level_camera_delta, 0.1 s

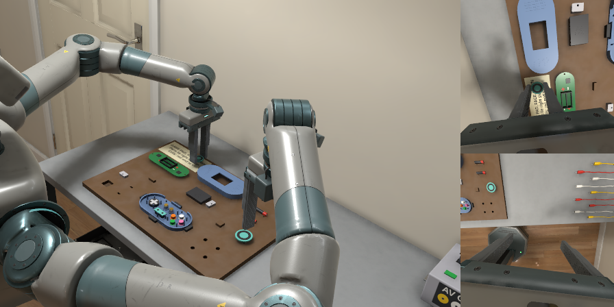R 120 667 746, 0 100 0, 59 0 -81, 128. L -40 901 1389, 0 100 0, -69 0 -73, 33. Base. Camera 945, 3 54 84, 100 -6 0

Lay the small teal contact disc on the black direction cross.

R500500500 L495490491500500500497 B500500500
